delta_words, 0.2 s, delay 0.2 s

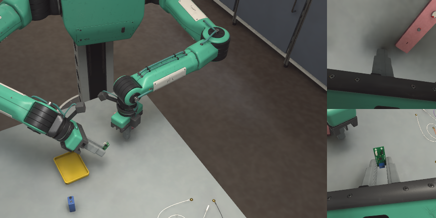R -117 942 726, 75 66 3, 34 -34 -88, 19. L -41 1009 850, 0 100 0, 57 1 82, 0. Camera 1030, 6 71 70, 100 -9 0

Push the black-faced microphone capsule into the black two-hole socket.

R right 0 close 19 L left 4 up 3 away 2 cw 1 open 19
